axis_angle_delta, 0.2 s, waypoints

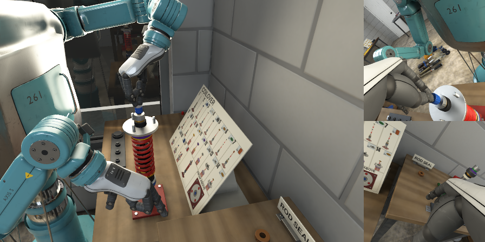R 439 -220 920, 0 14 -99, 100 -4 0, 72, tips 15 -12 123, 16 105 124, 6 44 74. L 400 -20 1071, 0 0 -100, 57 82 0, 0, tips 15 -43 124, 16 -54 125, 7 -44 71. Base. Camera 573 -535 1329, -10 85 -51, 99 12 0

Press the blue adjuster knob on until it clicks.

right gripper: 7.2; thumb: 0.0 0.0 0.0; index: 0.0 0.0 0.0; middle: 0.0 0.0 0.0
left position: 0.1 0.1 -0.4; thumb: 0.1 -0.5 -0.1; index: 0.1 0.4 -0.1; middle: 0.0 0.0 -0.2
base: 0.0 0.0 0.0
